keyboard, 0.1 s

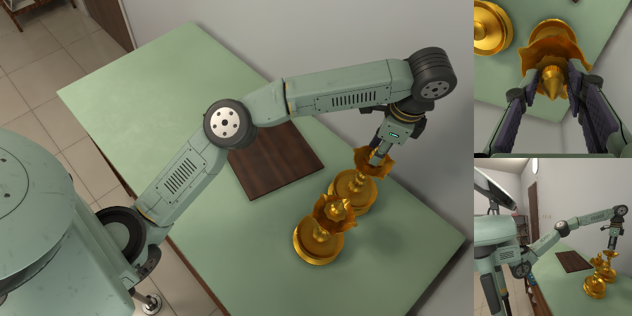R 326 656 419, 0 100 0, 47 0 89, 35. Base. Camera 901, -1 85 52, 100 1 0

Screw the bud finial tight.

> x35
